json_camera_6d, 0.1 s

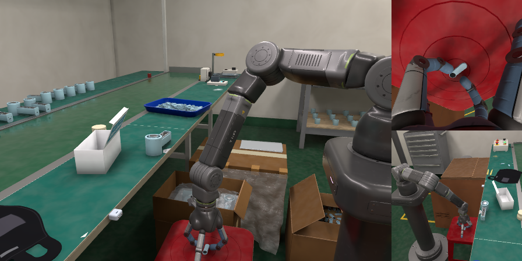R 31 368 910, 0 95 31, 96 8 -26, 24, tips 0 -20 132, 114 0 129, 0 20 132, -114 0 129. Camera 1111, 0 -95 -32
{"arm": {"position": [0.031, 0.368, 0.910], "rotation": [0.273, -0.301, 0.914, 0.962, 0.082, -0.260], "gripper": 0.024, "thumb": [0.000, -0.020, 0.132], "index": [0.114, 0.000, 0.129], "middle": [0.000, 0.020, 0.132], "ring": [-0.114, 0.000, 0.129]}}

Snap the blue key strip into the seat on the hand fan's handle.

{"arm": {"position": [0.031, 0.373, 0.912], "rotation": [0.273, -0.299, 0.914, 0.962, 0.082, -0.260], "gripper": 0.024, "thumb": [0.000, -0.020, 0.132], "index": [0.115, 0.000, 0.129], "middle": [0.000, 0.020, 0.133], "ring": [-0.115, 0.000, 0.129]}}
